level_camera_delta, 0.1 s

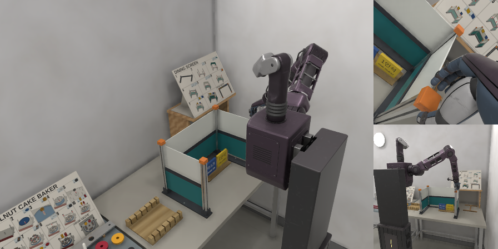R 314 818 1461, 0 100 0, -75 0 66, 41, tips 13 12 105, 18 66 105, 4 66 105, -10 67 102, -23 68 92. Base. Camera 1157, -3 50 87, 100 7 0

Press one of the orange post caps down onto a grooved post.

R500509500500500500501t500500500i500500500m500500500r500500500l500499500 B500500500
